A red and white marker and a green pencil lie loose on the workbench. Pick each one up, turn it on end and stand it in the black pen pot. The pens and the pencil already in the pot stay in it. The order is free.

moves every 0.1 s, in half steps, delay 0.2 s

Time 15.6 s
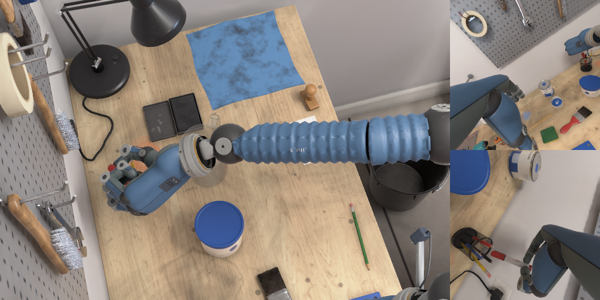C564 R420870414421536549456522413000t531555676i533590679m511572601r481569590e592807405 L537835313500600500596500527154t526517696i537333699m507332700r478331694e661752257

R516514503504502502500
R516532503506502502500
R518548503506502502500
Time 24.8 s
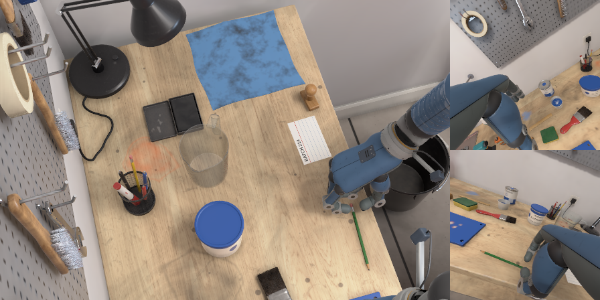C564 R561925413503598479401500486007t530552676i532599678m511570620r482565606e611760410 L537835313500600500596500527154t526517696i537333699m507332700r478331694e661753257

hold
R504498498
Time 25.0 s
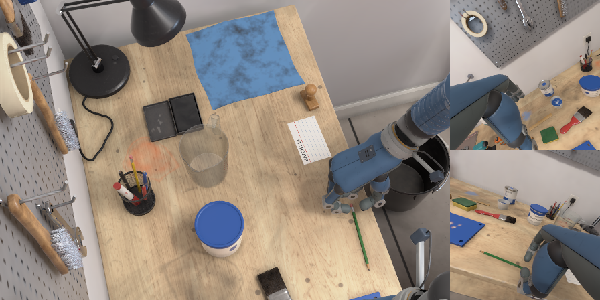C564 R561925413503598479401500486007t530552676i532599678m511570620r482565606e611760410 L537835313500600500596500527154t526517696i537333699m507332700r478331694e661753257

R502504498
R500512496
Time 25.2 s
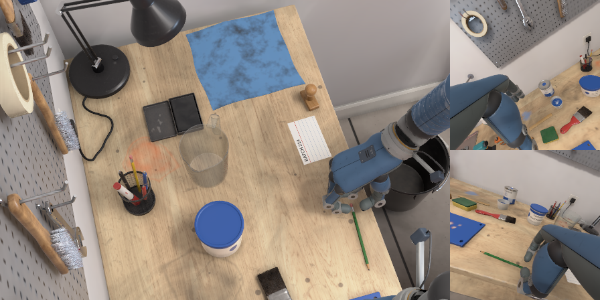C564 R561925413503598479401500487007t530552676i532599678m511570620r482565606e611760410 L537835313500600500596500527154t526517696i537333699m507332700r478331694e661753257

R498518496
R498520496
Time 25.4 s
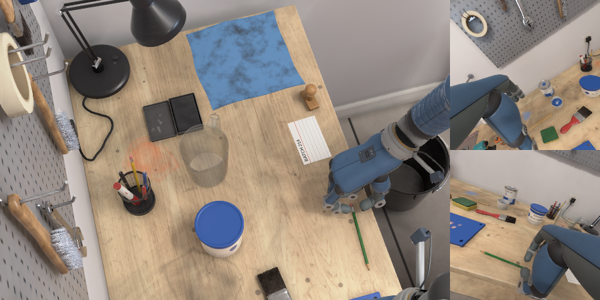C564 R561926413503598479401500486007t530552676i532599678m511570620r482565606e611760409 L537835313500600500596500527154t526517696i537333699m507332700r478331694e661753257

R500516498
R504510498
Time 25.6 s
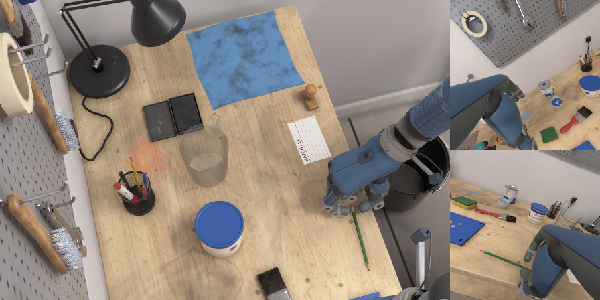C564 R560928413503598479401500486007t530552676i532599678m511570620r482565606e610762409 L537835313500600500596500527154t526517696i537333699m507332700r478331694e661753257

hold
hold
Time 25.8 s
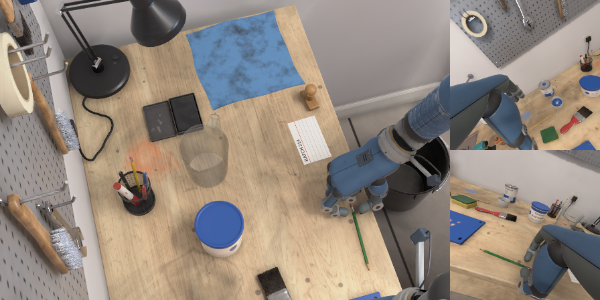C564 R560930413503598479401500486007t530552676i532599678m511570620r482565606e608763409 L537835313500600500596500527154t526517696i537333699m507332700r478331694e661753257

hold
R502498500
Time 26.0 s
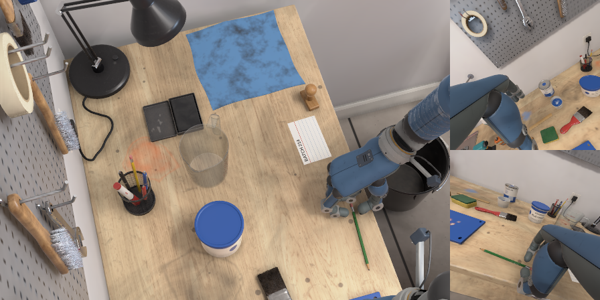C564 R560930412503598479401500486007t530552676i532599678m511570620r482565606e608764409 L537835313500600500596500527154t526517696i537333699m507332700r478331694e661753257

hold
R500498500
R498500500
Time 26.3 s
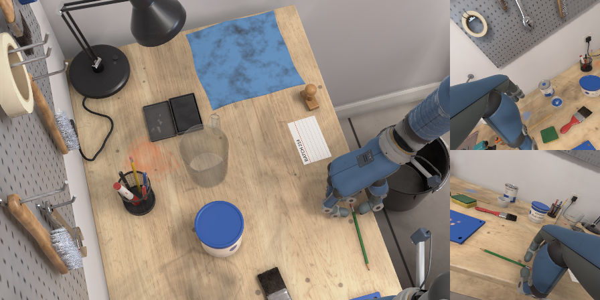C564 R560930412503598479401500486007t530552676i532599678m511570620r482565606e608764409 L537835313500600500596500527154t526517696i537333699m507332700r478331694e661753257

hold
hold
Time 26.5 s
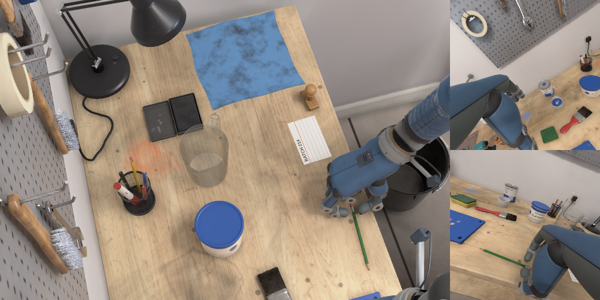C564 R560930413503598479401500486007t530552676i532599678m511570620r482565606e608764409 L537835313500600500596500527154t526517696i537333699m507332700r478331694e661753257

hold
Rt500505500i500496500
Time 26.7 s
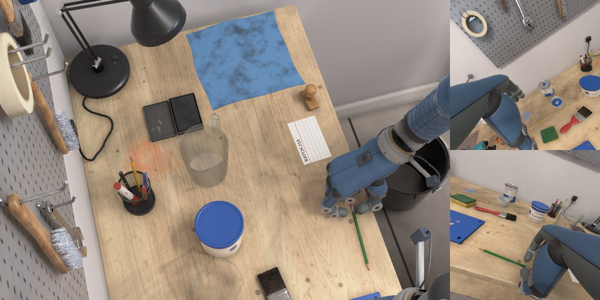C564 R560930413503598479401500486007t530552676i532599678m511570620r482565606e608765409 L537835313500600500596500527154t526517696i537333699m507332700r478331694e661753257

hold
Ri500496500
Rt500503500i500496500
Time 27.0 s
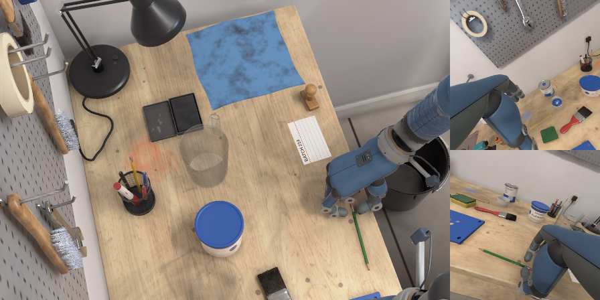C564 R560930413503598479401500486006t530552676i532598678m511570620r482565606e608765409 L537835313500600500596500527154t526517696i537333699m507332700r478331694e661753257

R504500498i501496500
Rt500502500i501496500
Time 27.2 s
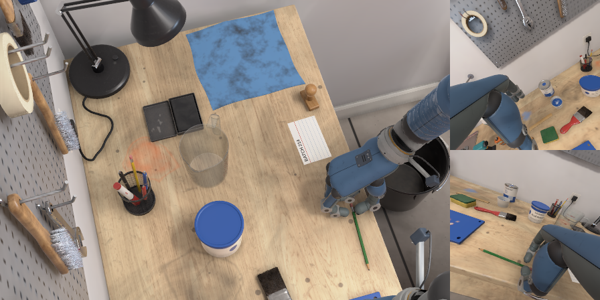C564 R560931413503598479401500486001t530556676i532595678m511570620r482565606e608765409 L537835313500600500596500527154t526517696i537333699m507332700r478331694e661753257

R504498498t500503500i501496500
Ri500496501
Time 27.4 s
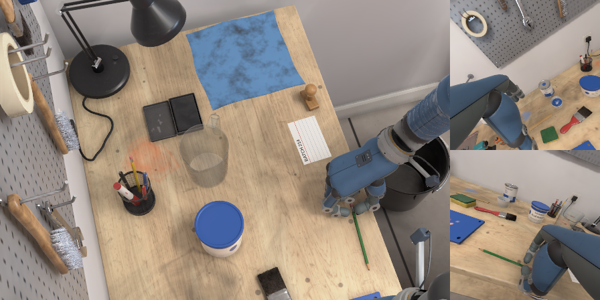C564 R560931413503598479401500486000t530557676i533593678m511570620r482565606e608765409 L537835313500600500596500527154t526517696i537333699m507332700r478331694e661753257

Rt500503501i500496501
Rt500503500i500496500
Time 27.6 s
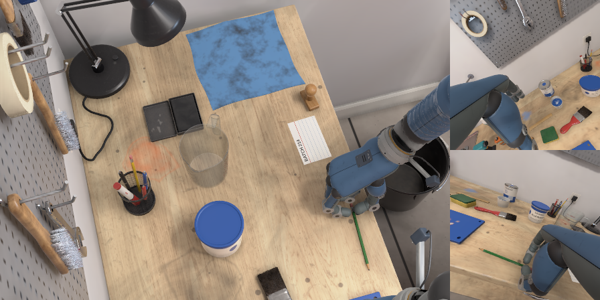C564 R560931413503598479401500487000t530559675i533590678m511570620r482565606e608765409 L537835313500600500596500527154t526517696i537333699m507332700r478331694e661753257

Rt500504500
R504500500t500501499i500498499
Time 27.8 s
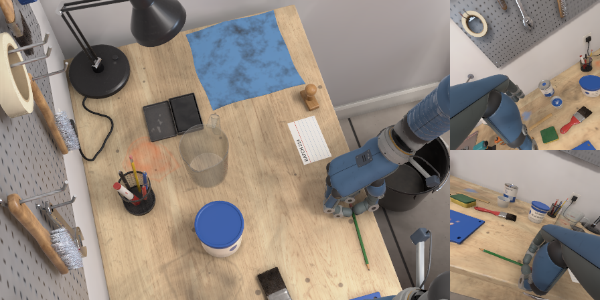C564 R560930413503598479401500487000t530560676i533588679m511570620r482565606e608765409 L537835313500600500596500527154t526517696i537333699m507332700r478331694e661753257

Rt500502499i500497499m500500497r500500498
R502498500t500502499i501496498m500500496r500500496
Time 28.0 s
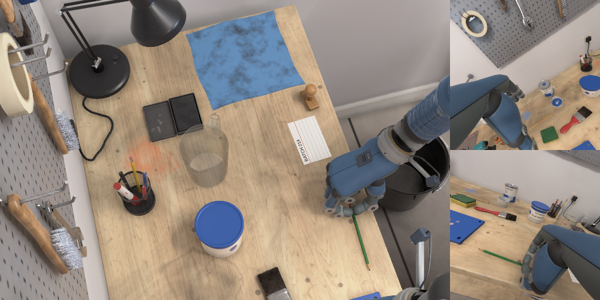C564 R560930413503598479401500486000t530562676i533586679m511570620r482565606e608765409 L537835313500600500596500527154t526517696i537333699m507332700r478331694e661753257

Rm500500495
Rr500501497
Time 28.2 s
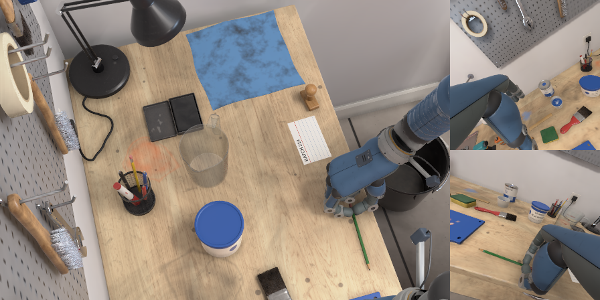C564 R560931413503598479401500486000t530561676i533586678m511570619r482565606e608765409 L537835313500600500596500527154t526517696i537333699m507332700r478331694e661753257

hold
hold
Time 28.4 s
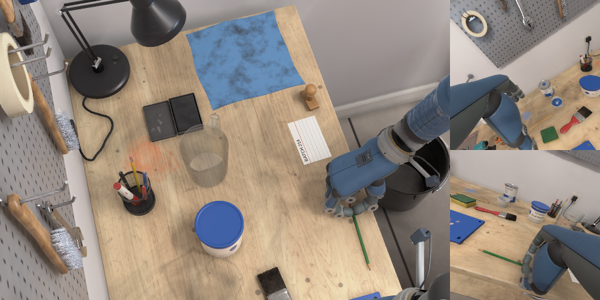C564 R560930413503598479401500486000t530561676i534586678m511570616r482565603e608765409 L537835313500600500596500527154t526517696i537333699m507332700r478331694e661753257

R500488498502498500500
R496474498502496502500
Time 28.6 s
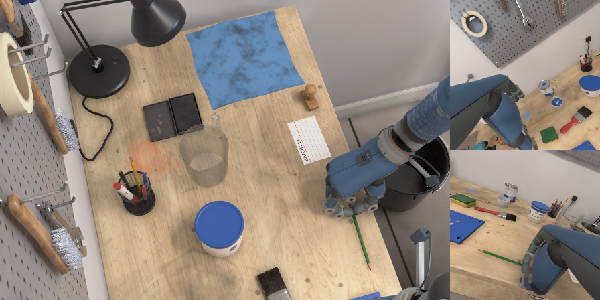C564 R560930413503598479401500486000t530561676i534586678m511570614r482566602e608765409 L537835313500600500596500527154t526517696i537333699m507332700r478331694e661753257

R484446497508490503500t500503499m500500499r500500499
R470422496513484507500t500504498i500496498m500500497r500500498
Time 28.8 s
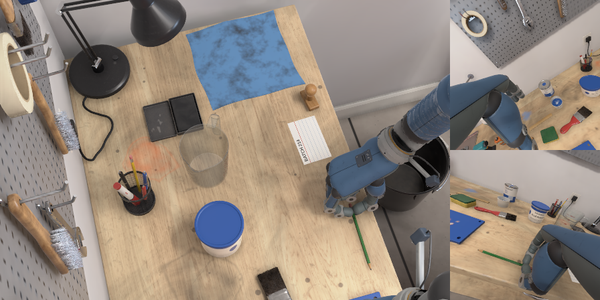C564 R560930413503598479401500486000t530561676i534586678m511570614r482566601e608764409 L537835313500600500596500527154t526517696i537333699m507332700r478331694e661753257

R451402494521476511500t500505498m500500495r500501496
R437394493525470514500t501505498i501495498m500500495r500501496e558440474
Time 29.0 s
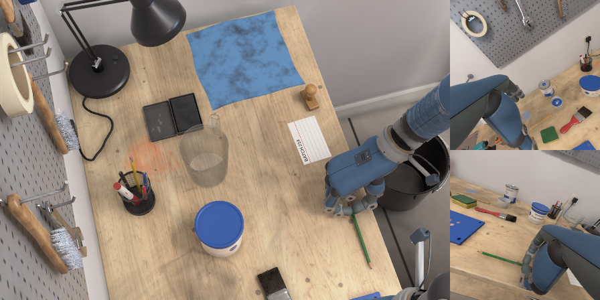C564 R559927413503598481401500484000t530561676i534586678m511570614r482566601e610762409 L537835313500600500596500527154t526517696i537333698m507332700r478331694e661753257

R425392493527466516500m500500495r500501496e554450474
R417396494527466518500t501506497i501494497r500501497e545462481
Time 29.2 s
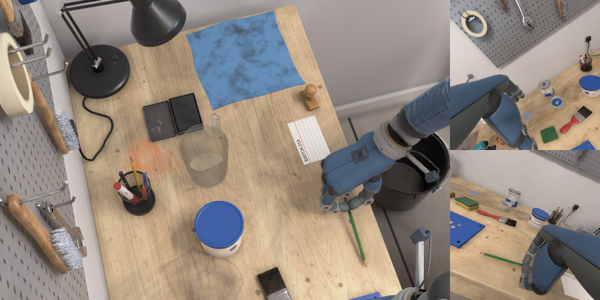C564 R555920413501599486402498478000t530562676i533586678m511570611r482566599e615756408 L537835313500600500596500527154t526517696i537333699m507332700r478331694e661753257

R412400496528468520500t501507497i501494497e535472485
R408402497526468522500t501508497i501493497e525480488
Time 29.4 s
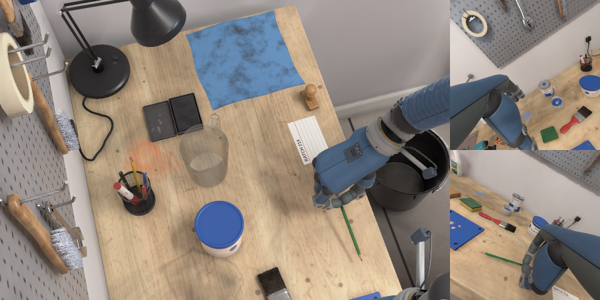C564 R549911412498600494405496468000t530562676i534585678m511571608r482567597e620750405 L538835313500600500596500527154t526517696i537333699m507332700r478331694e661753257

R406404497526470524500
R403408495526470524500t501509496i501492496
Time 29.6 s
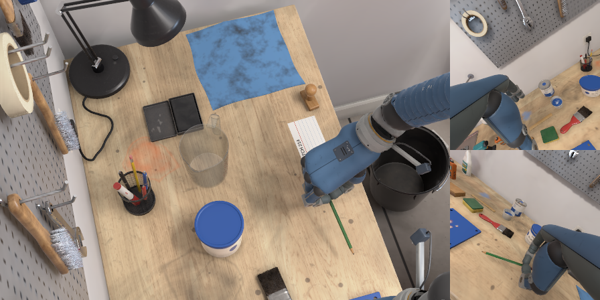C564 R541903412493600501409494459000t530562676i534585678m511571606r482567595e625747404 L537835313500600500596500527154t526517696i537333699m507332700r478331694e660753257

R401412495526472524500r500500499
R399414495526474524500t502510495i502491495m500501499
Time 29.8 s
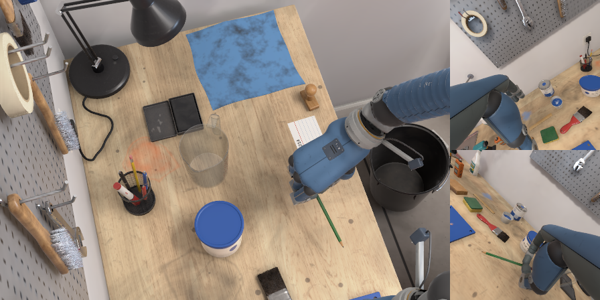C564 R532895413486599508414492450000t530562676i534585679m511570606r482568595e627744403 L537835313500600500596500527154t526517696i537333699m507332700r478331694e660753257

R397416495524476524500
R396418498524478526500
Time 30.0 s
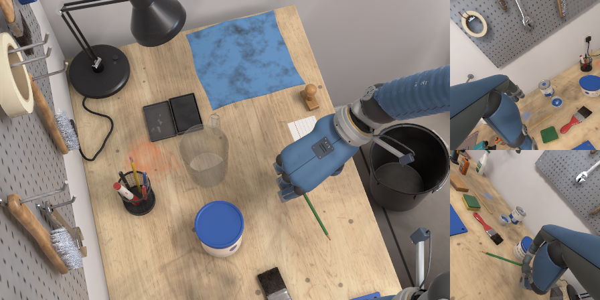C564 R523887413479597514419491442000t529562676i533585679m511570606r482568595e629744402 L537835313500600500596500527154t526517696i537333699m507332700r478331694e661753257

R396422498524480526500t502511495i502490495m500500498r500500499e476532476
R396426498524482526500e472538472
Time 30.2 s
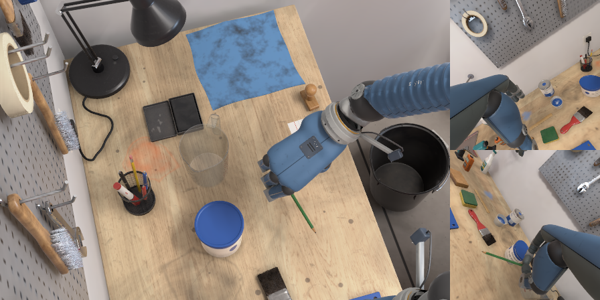C564 R513880413471594519425490435000t530562676i534585679m511571606r482567594e629744401 L537835313500600500596500527154t526517696i537333699m507332700r478331694e661753257

R393428496524484526500t502512494i501489494m500500498r500501498
R389428496524486526500
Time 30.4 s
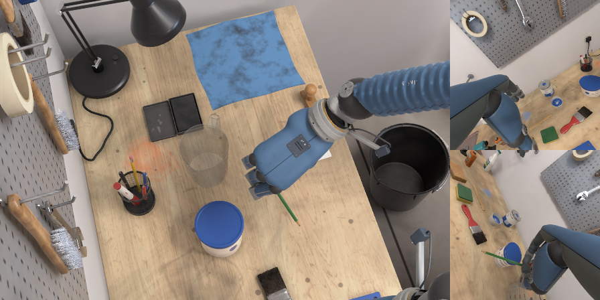C564 R504874413464590524430490430000t530562676i534585678m511571605r482567594e628745400 L537835313500600500596500527154t526517696i537333699m507332700r478331694e661753257

R387434496524488526500t503513493i502488493m500501498r500501498
R385436496526490528500
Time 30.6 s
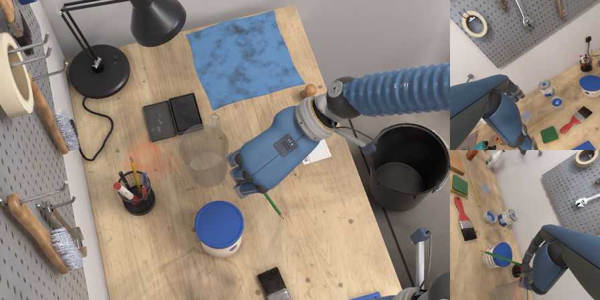C564 R494868413456586528434491425000t530562676i534585679m511571604r482568593e627747398 L537835313500600500596500527154t526517696i537333699m507332700r478331694e661753257

R385440496526492528500
R383442497526494528500
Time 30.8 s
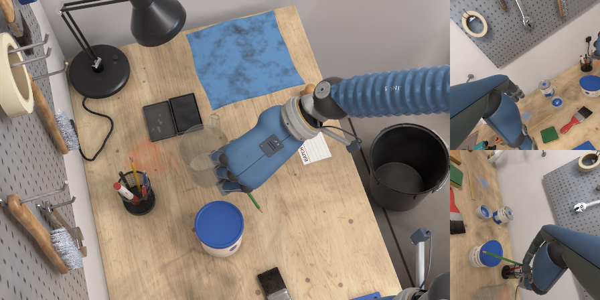C564 R484862413450580532438492422000t529562676i534585679m511572603r482569592e625750397 L537835313500600500596500527154t526517696i537333699m507332700r478331694e661753257

R381448497526496526500
R379454497526498526500
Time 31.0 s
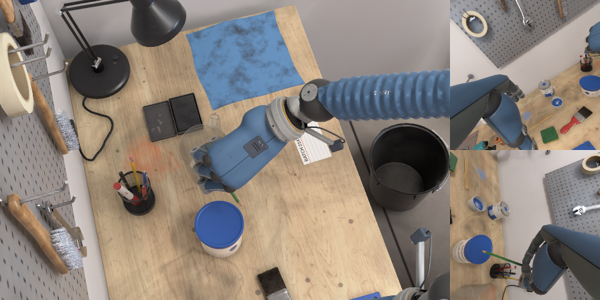C564 R473857413444574537440494420000t530562676i534585678m511572602r482569591e622753396 L537835313500600500596500527154t526517696i537333699m507332700r478331694e661753257

R377464497526500526500e428604497
R377474497526500526500e424616506
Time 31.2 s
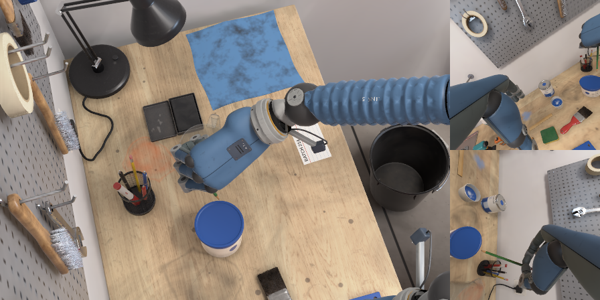C564 R462852413439567541441496419000t530562676i534585678m511572602r482569591e618758395 L537835313500600500596500527154t526517696i537333699m507332700r478331694e661752257

R387492494526500522500e423624512
R400504497524500520500e425630516
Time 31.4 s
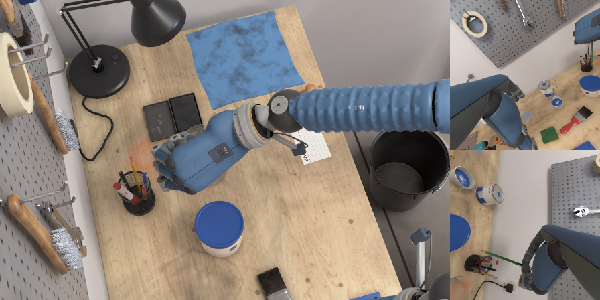C564 R451848413435560546441499419000t530562676i534584678m511572602r482569591e613764396 L537835313500600500596500527154t526517696i537333699m507332700r478331694e661752257

R410516499521500518500e429644511
R420536498521500518500e432662509
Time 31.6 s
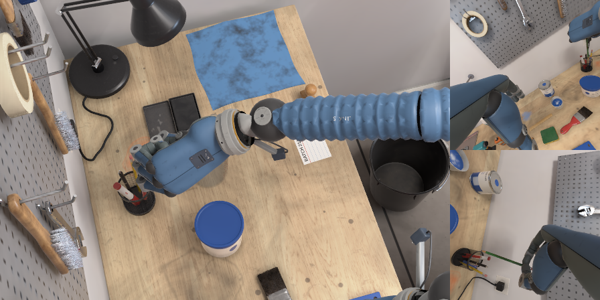C564 R441846413432553551441502419000t530562676i534584678m511572602r482569591e608772396 L537835313500600500596500527154t526517696i537333699m507332700r478331694e661752257

R429556495521500518500e439674511
R449568492519500517500e451656516
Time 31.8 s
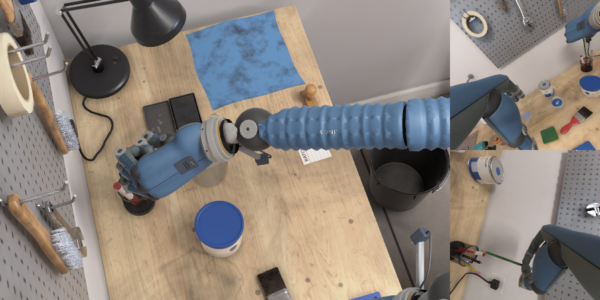C564 R433847414431547555440505420000t530562676i534584678m511572602r482569591e603781397 L537835313500600500596500527154t526517696i537333699m507332700r478331694e661752257

R469566490515500515500e461626519
R489550493511500511500e473590518
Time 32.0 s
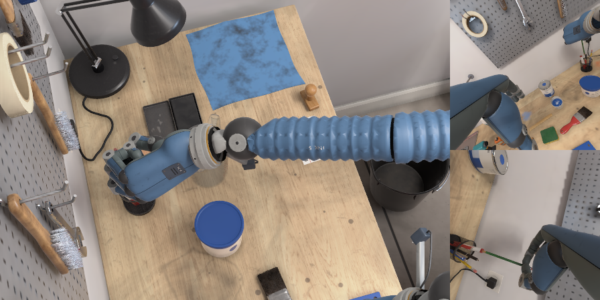C564 R426851414430541558439507421000t530562676i534584678m511572602r482569591e599792396 L537835313500600500596500527154t526517696i537333699m507332700r478331694e661752257

R504534498
R512518501
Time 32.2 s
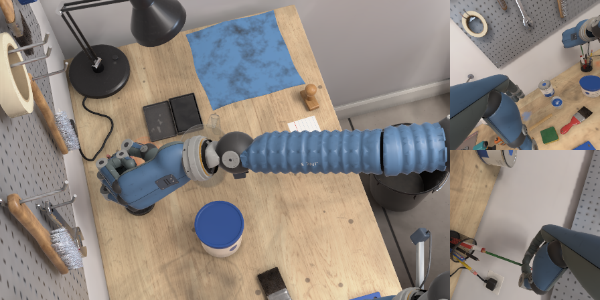C564 R422856413429535560438509422000t530562676i534584678m511572602r482569591e596801396 L537835313500600500596500527154t526517696i537333699m507332700r478331694e661752257

R516510505
Rt502510495i501492496m500500499r500501499
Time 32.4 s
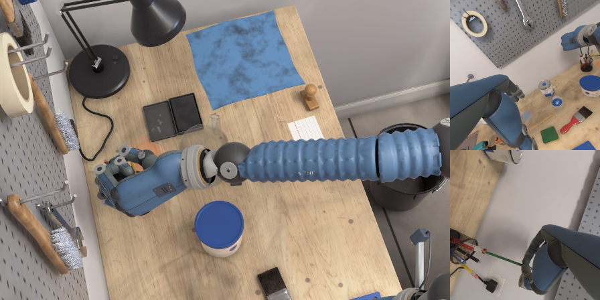C564 R420859412428532562438510422000t530562676i534584678m511572602r482569591e595805396 L537835313500600500596500527154t526517696i537333699m507332700r478331694e661752257

R518502505500498500500t502506497i500496498
hold
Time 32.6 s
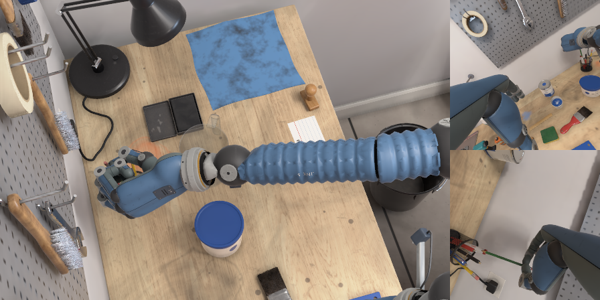C564 R420860412428532562438509422000t530562676i534584678m511572602r482569591e595806397 L537835313500600500596500527154t526517696i537333699m507332700r478331694e661752257

hold
hold
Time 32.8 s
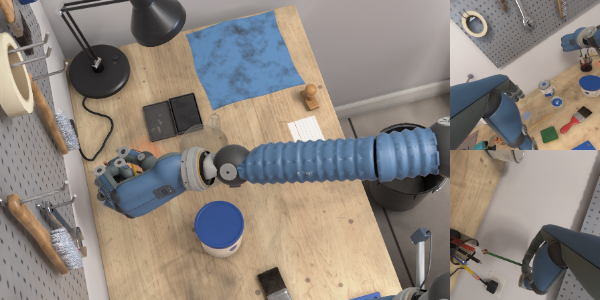C564 R420861413428532561438509422000t530562676i534585679m511572601r482570590e595807398 L537835313500600500596500527154t526517696i537333699m507332700r478331694e661752257

R523504506498498500500
R525512508498494498500
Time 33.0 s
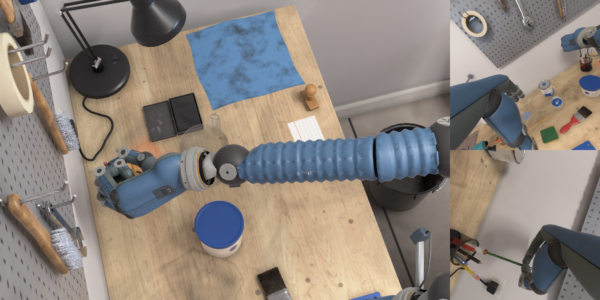C564 R420861412428532561438510422000t530562676i534585679m511572601r482570590e595807398 L537835313500600500596500527154t526517696i537333699m507332700r478331694e661752257

R527524508496492496500
R527532508494490496500
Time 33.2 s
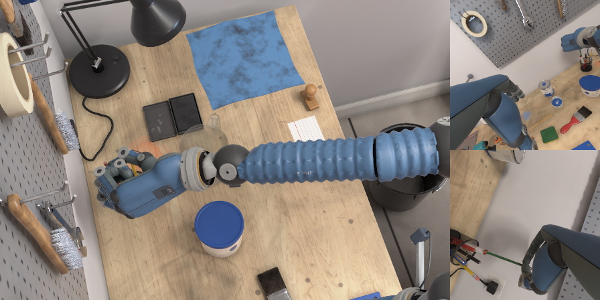C564 R420861412428532561438510422000t530562676i534585679m511572601r482570590e595807398 L537835313500600500596500527154t526517696i537333699m507332700r478331694e661752257

R527542506492490499500
R524554504
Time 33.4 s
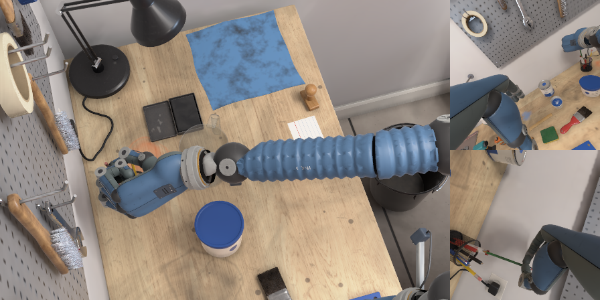C564 R420863413427534560440510421000t530562676i534585679m511572601r482570590e594806399 L537835313500600500596500527154t526517696i537333699m507332700r478331694e661752257

R520566501t502508496i501495497r500499500
R518578499t502509496i501493497
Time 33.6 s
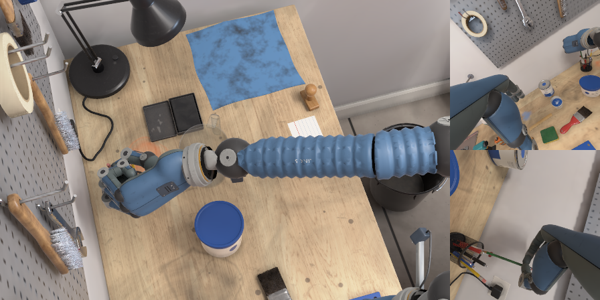C564 R421866413426536556443509419000t530562676i534585679m511572601r482570590e595808397 L537835313500600500596500527154t526517696i537333699m507332700r478331694e661752257

R514580499500500500500t502510495i502492496
R514580497t502512494i502491495
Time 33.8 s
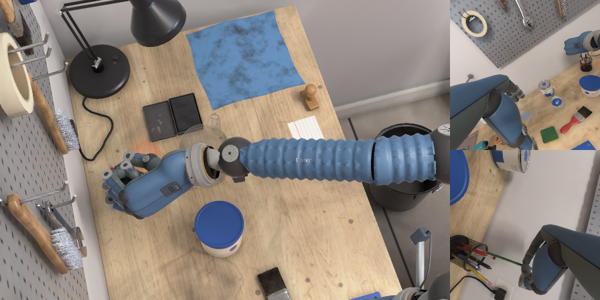C564 R421871414425536555444507418000t530562676i534585679m511572601r482569590e595811396 L537835313500600500596500527154t526517696i537333699m507332700r478331694e661752257

R514574499t502513493i502489494
R514564499t502512494i501491495
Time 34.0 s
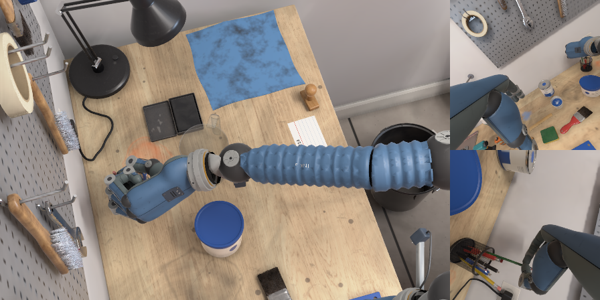C564 R422878413425537555444507418000t530562676i534585679m511572601r482569590e594817395 L537835313500600500596500527154t526517696i537333699m507332700r478331694e661752257

R512550497t502513493i502489494
R512534497t502511495i502492496
